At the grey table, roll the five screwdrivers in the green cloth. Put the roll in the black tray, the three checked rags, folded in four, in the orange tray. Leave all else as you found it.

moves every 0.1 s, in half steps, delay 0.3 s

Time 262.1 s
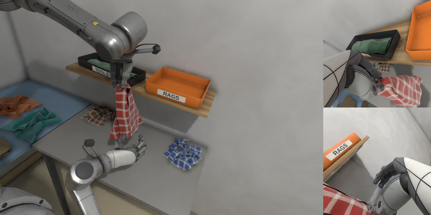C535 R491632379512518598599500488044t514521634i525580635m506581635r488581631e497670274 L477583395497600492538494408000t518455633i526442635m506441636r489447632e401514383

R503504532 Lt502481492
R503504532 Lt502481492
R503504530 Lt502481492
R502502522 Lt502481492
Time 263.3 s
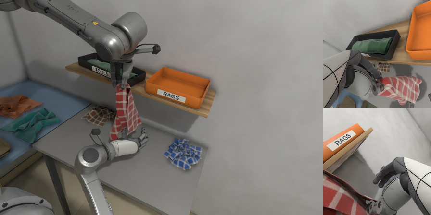C535 R492634392514517598599500486044t514521634i525580635m506581635r488581631e498668283 L477583395497600492538494408000t518455633i526442635m506441636r489447632e401514383

Lt502481492
R500498498 Lt502481492
Lt502481492
Lt502481492
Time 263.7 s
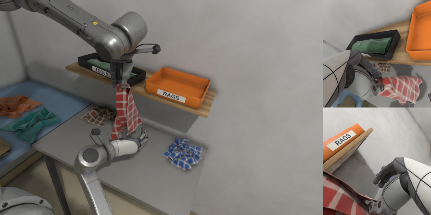C535 R492634392514517598599500486044t514521634i525580635m506581635r488581631e498668283 L477583395497600492538494408000t518455633i526442635m506441636r489447632e401514383

Lt502481492
Lt502481492
Rt500501500 Lt502481492
Rt501505500i500496500m500496500r500496500 Lt502481492
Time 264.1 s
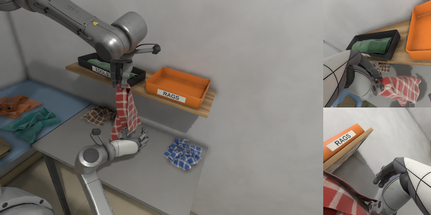C535 R493634392514517598599500486044t514521634i525580635m506581635r488581631e498668283 L477583395497600492538494408000t518455633i526442635m506441636r489447632e401514383

R496498498m500495500 Lt502481492
R494498499t501504500i500496500r500496500 Lt502481492
R492498499t501503500i500496500m500495500r500496500 Lt502481492
R492498499t500503500i500496500m500495500r500496500 Lt502481492
R494498499t500503500i500496500m500495500r500496500 Lt502481492
R494498499t500503500i500496500m500495500r500496500 Lt502481492
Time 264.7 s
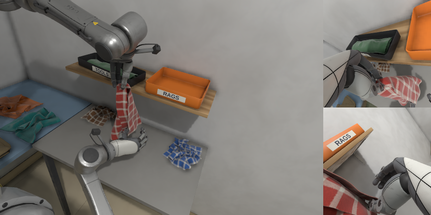C535 R492634392514517598599500486034t515526634i525576635m506576635r488576631e497668283 L477583395497600492538494408000t518455633i526442635m506441636r489447632e401514383

R494498499t500503500i500496500m500495500r500496500 Lt502481492
R494498499t501503500i500496500m500495500r500496500 Lt502481492
R494498499t501504500i500496500m500495500r500496500 Lt502481492
R494498499i500496500m500495500r500496500 Lt502481492
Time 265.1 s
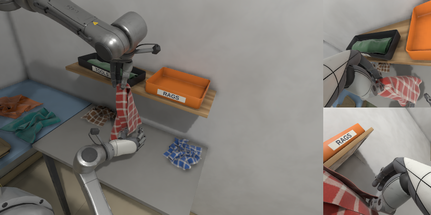C535 R491634392514517598599500486025t515529634i525571635m506569635r489571631e497668284 L477583395497600492538494408000t518455633i526442635m506441636r489447632e401514383

R492498499t501503500i500495500m500495500r500496500 Lt502481492
Rt501503500i500495500m500495500r500496500 Lt502481492
R494498499t501504500i500495500m500495500r500496500 Lt502481492
Ri500495500m500495500r500496500 Lt502481492
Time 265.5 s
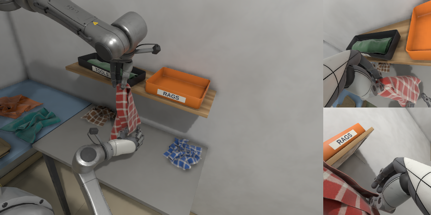C535 R490634393514517598599500486015t516533634i525566635m506563635r489566631e496668284 L477583395497600492538494408000t518455633i526442635m506441636r489447632e401514383

R496498498t501504500i500495500m500495500r500496500 Lt502481492
Ri500495500m500495500r500496500 Lt502481492
Rt501504501i500495500m500495500r500496500 Lt502481492
Ri500494499r500495500 Lt502481492
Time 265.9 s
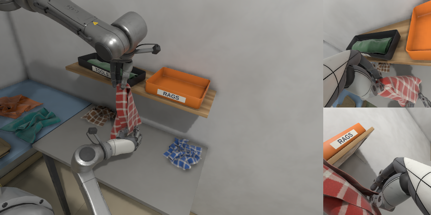C535 R489634393514517598599500486005t516537634i525559636m506557635r489561631e495668284 L477583395497600492538494408000t518455633i526442635m506441636r489447632e401514383

Rt501506500r500495500 Lt502481492
Rt501508499r500495500 Lt502481492
Rt501511497i498495498m500495497 Lt502481492
Rt502519494i497491497m500492496 Lt502481492
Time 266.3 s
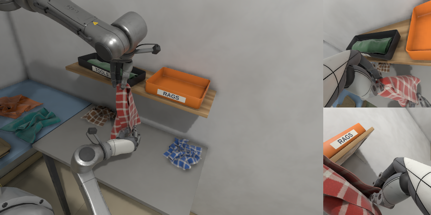C535 R489634393514517598599500486000t516538635i526555636m506554637r489556631e495668284 L477583395497600492538494408000t518455633i526442635m506441636r489447632e401514383

Rt503526489i496486494m499489494 Lt502481492
Rt503526489 Lt502481492
Rt503525490 Lt502481492
Rt503524491 Lt502481492
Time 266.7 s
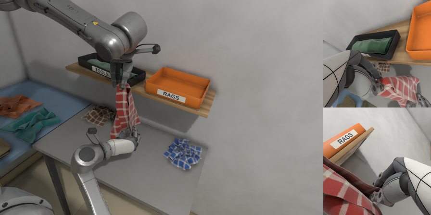C535 R489634393514517598599500486000t517540635i525554636m508555637r489552631e495668284 L477583395497600492538494408000t518455633i526442635m506441636r489447632e401514383

Rt503524491 Lt502481492
Rt503524491 Lt502481492
Rt503523491 Lt502481492
Rt503523491 Lt502481492
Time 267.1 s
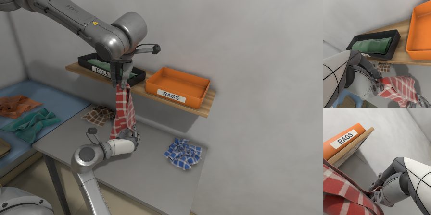C535 R489634393514517598599500486000t517542635i527554636m506552636r489552631e495668284 L477583395497600492538494408000t518455633i526442635m506441636r489447632e401514383

Rt503523491 Lt502481492
Rt503523491 Lt502481492
Rt503523491 Lt502481492
Rt503523491 Lt502481492
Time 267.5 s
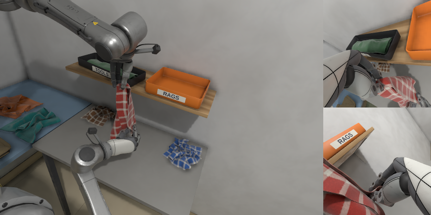C535 R489634393514517598599500486000t517542635i527554636m506552636r489552631e495668284 L477583395497600492538494408000t518455633i526442635m506441636r489447632e401514383

Rt503523491 Lt502481492
Rt503523491 Lt502481492
Rt503523491 Lt502481492
Rt503523491 Lt502481492
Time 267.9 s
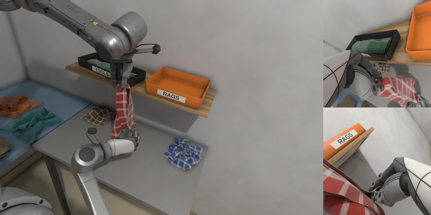C535 R489634393514517598599500486000t517542635i527554636m506552636r489552631e495668284 L477583395497600492538494408000t518455633i526442635m506441636r489447632e401514383

Rt503523491 Lt502481492
Rt503523491 Lt502481492
Rt503523491 Lt502481492
Rt503523491 Lt502481492
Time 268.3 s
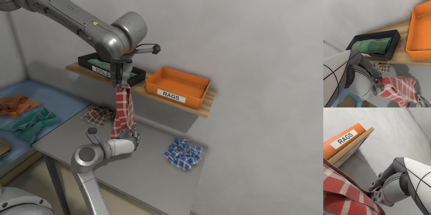C535 R489634393514517598599500486000t517542635i527554636m506552636r489552631e495668284 L477583395497600492538494408000t518455633i526442635m506441636r489447632e401514383

Rt503523491 Lt502481492
Rt503523491 Lt502481492
Rt503523491 Lt502481492
Rt503523491 Lt502481492
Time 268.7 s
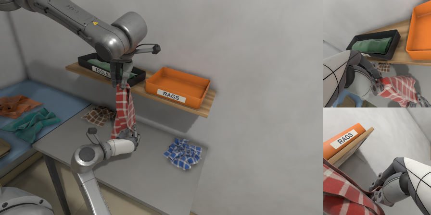C535 R489634393514517598599500486000t517542635i527554636m506552636r489552631e495668284 L477583395497600492538494408000t518455633i526442635m506441636r489447632e401514383

Rt503523491 Lt502481492
Rt503523491 Lt502481492
Rt503523491 Lt502481492
Rt503523491 Lt502481492
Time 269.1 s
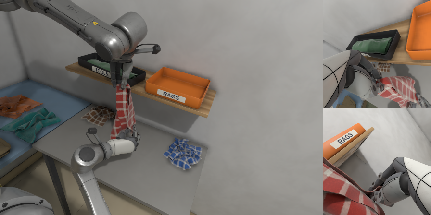C535 R489634393514517598599500486000t517542635i527554636m506552636r489552631e495668284 L477583395497600492538494408000t518455633i526442635m506441636r489447632e401514383

Rt503523491 Lt502481492
Rt503523491 Lt502481492
Rt503523491 Lt502481492
Rt503523491 Lt502481492
